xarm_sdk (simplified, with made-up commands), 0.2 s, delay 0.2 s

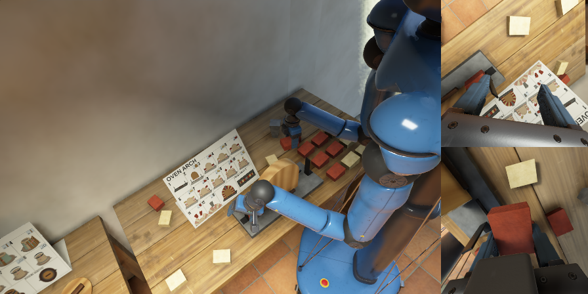R 349 -246 185, 0 0 -100, 56 -83 0, 55. L 467 215 250, 42 0 -91, 89 17 41, 78. Base. Camera 236 648 1194, 33 -58 -74, -93 -32 -16
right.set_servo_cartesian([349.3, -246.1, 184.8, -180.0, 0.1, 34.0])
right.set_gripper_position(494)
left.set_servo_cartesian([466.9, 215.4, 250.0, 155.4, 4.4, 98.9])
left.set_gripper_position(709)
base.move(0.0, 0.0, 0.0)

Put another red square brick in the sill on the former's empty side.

right.set_servo_cartesian([309.9, -198.7, 196.4, -181.9, -3.5, 46.2])
right.set_gripper_position(386)
left.set_servo_cartesian([466.5, 215.5, 250.6, 155.3, 4.4, 98.9])
base.move(0.1, -0.1, 0.0)
